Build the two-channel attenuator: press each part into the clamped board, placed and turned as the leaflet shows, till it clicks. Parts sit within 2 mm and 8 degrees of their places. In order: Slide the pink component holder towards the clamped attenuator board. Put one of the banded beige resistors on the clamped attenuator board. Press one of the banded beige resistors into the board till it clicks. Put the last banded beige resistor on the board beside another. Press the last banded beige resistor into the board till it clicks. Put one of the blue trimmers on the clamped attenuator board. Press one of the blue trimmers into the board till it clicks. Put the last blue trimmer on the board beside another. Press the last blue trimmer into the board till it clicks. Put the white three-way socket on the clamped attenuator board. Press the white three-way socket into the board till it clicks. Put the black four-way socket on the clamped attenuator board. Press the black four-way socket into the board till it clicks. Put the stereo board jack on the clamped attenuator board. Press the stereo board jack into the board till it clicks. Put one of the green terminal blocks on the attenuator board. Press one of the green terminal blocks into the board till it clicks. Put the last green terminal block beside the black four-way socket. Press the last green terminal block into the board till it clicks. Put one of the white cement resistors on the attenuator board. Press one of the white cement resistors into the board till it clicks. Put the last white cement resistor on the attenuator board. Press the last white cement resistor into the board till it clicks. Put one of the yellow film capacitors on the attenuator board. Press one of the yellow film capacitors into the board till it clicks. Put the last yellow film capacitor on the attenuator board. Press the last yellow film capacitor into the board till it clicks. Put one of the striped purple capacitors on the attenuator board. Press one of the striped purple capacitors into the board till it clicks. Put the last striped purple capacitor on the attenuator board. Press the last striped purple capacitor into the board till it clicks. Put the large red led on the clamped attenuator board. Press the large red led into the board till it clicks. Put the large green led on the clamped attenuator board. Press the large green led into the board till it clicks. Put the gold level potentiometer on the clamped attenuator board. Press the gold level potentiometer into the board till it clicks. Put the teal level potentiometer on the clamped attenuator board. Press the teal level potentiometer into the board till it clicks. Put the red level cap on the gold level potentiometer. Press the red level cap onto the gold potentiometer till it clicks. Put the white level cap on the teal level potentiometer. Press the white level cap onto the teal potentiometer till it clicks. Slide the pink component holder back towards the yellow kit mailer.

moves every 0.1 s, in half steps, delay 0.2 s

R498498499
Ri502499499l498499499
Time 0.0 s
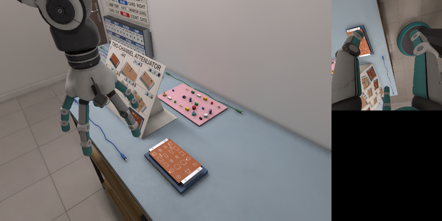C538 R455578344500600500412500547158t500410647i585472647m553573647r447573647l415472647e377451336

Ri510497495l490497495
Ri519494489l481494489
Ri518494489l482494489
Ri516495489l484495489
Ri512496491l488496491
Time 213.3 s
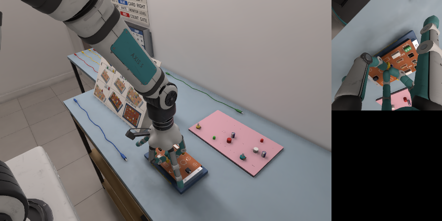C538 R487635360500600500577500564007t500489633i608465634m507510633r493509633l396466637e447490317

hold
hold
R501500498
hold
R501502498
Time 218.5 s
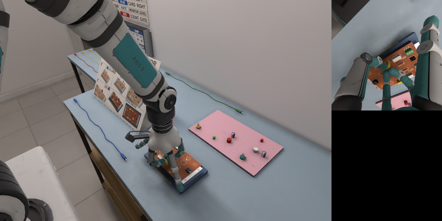C538 R487637360499600500577501564007t500489633i608465634m507510633r493509633l393465635e448491318

R502502497
R499502497
R499502497
hold
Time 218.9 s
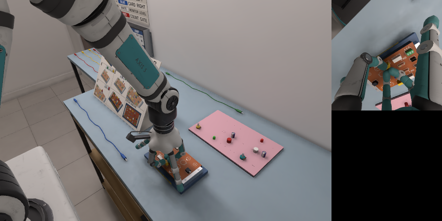C538 R487638360497600499577503564007t500489633i608465634m507510633r493509633l393465635e449491318

hold
hold
Rt500501500r501499499l499500499
Rt500500499i501500500m500499500r501500500l499500500
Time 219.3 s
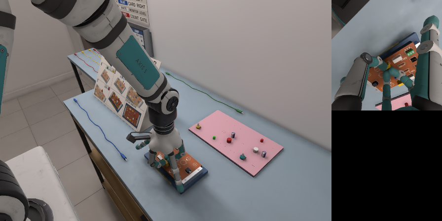C538 R487638360497600499577503564007t500489633i608465634m507510633r493509633l393465635e449491319

Rt500499500m500501500r500501500
Rm501501500r499501500l499500499
Rt500498500m501502500r498502500l499499499
Rt500498500i503499498l497499497
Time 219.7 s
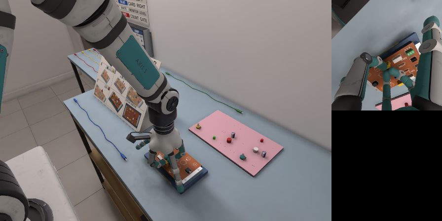C538 R487638360497600499577502564009t500488633i608465633m508510633r493510633l393466635e449491319

Rt500498500i503499497l496498496
Ri503499497l496498496
R499496497i502499498r500500499l496499497
R498494496
R498490496l499500499
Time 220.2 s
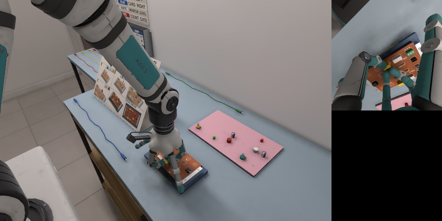C538 R487638360497600499577503564012t500486633i611464631m508511633r491511633l389464631e449491318

R498490496i501500500
R499492497
hold
hold
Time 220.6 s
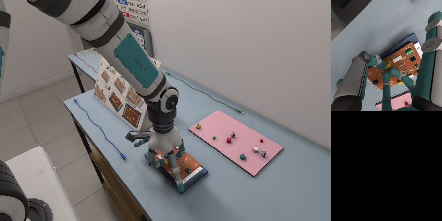C538 R487636360497600499577502564012t500486633i613463629m508511633r491511632l388464630e448490317

Rt500502500m499498500r501499500
Rt500505500m497496500r503497500
Rt500505500
Rt500505500m496496500r503496500
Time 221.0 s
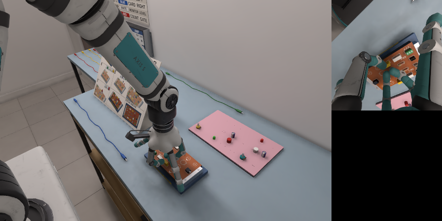C538 R487636360497600499577502564009t500488633i611464631m508510633r492510632l388464629e448490317

Rt500505500m496495500r503496500
Rt500505500m495495501r504496500
Rr505495502
Rt500502498i501500499m497497497r503498498l501500501
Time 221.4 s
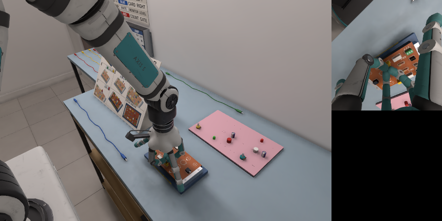C538 R487636360497600499577502564000t500493633i611464631m506506635r493507634l388464629e448490317

R499500497t500503497i499500500m496496497r504498496l503501503
R499504497t500503497i499500501m495496497l504501503
R499508497t500503498l504501504
R499512497i501500499m496497498r503498497l503501503
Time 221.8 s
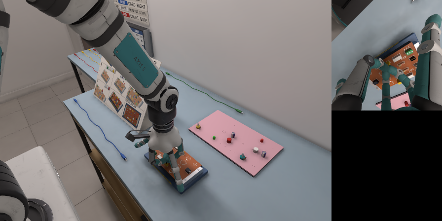C538 R487637360497600499577502564000t500494633i608465633m506505636r493506634l390464631e449491318

R498516496l502501502
R497520494499500502500r503499498l501500500
R497522494i498500501m497499500l499500499
R497522494i497501502l501500500
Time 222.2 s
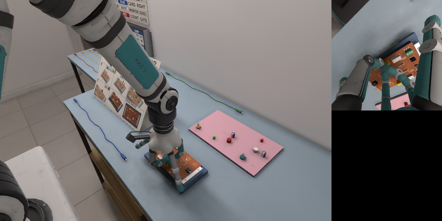C538 R487638360498600500577502564000t500494633i609465633m505503633r493505633l393465634e449491319

R497520494
R497510494
R497500494m496498501r504499499
R497492494r504499499
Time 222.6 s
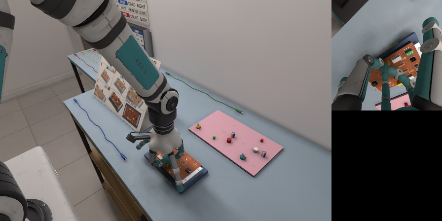C538 R487638360497600500577502564000t500494632i606466635m505504633r493505633l394466635e449491319

R499484495
R500478496t500500498i502499499m498500498r503501498l498499499
R499476497t500495499i505498496m502505498r500504499l496499497
R499482497t500491499i506498495m505510500r498507499l494498495
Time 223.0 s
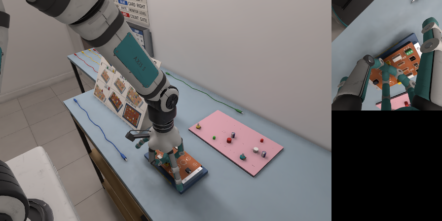C538 R487635360497600499577503564000t500493634i607465634m505505636r493506634l394465634e448490317

R499488497m504508499
R501494498m502505498
hold
R499498497l499500499
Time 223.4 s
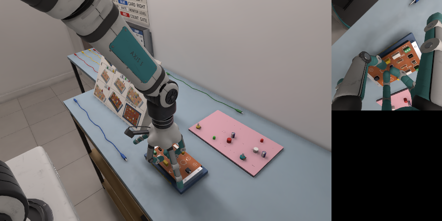C538 R487632360497600499577503564015t500485633i612463630m509513634r491512633l388464630e446489315

hold
R501498498
R514496499
R531496499
R550496502
R570498504t500498500m501501500r499502500
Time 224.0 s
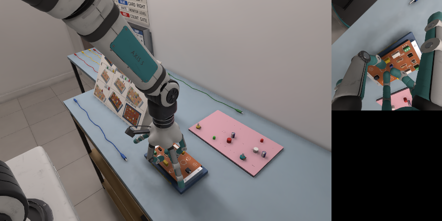C538 R489632360497600499577503564015t500484633i612463630m509513633r491512633l387464629e448490315

R589498506501502498500
R604498508
R615498510499500497500
R624498510
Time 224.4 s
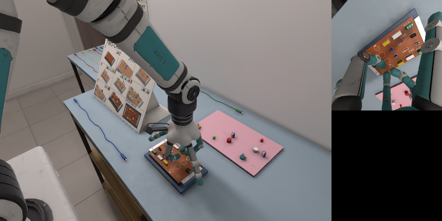C538 R506632362497600500578503563018t500483633i612463630m510514633r490514633l387464629e457495318

R627498510500502496500
R625498509
R622498509
R618500509502500497500
